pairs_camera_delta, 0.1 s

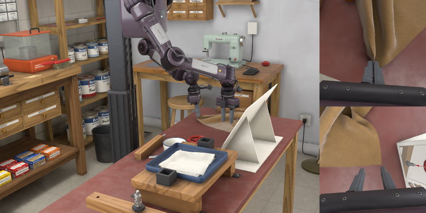R 343 69 2047, 4 95 30, 71 19 -68, 36. L 214 43 2240, 19 95 26, -22 30 -93, 2. Base. Camera 1476, -4 -95 -30

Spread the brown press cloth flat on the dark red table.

R: position x=+2 y=+17 z=+5 | L: position x=+0 y=+0 z=+0 grip=-2 | base forward=+0 left=+0 turn_left=+0.0
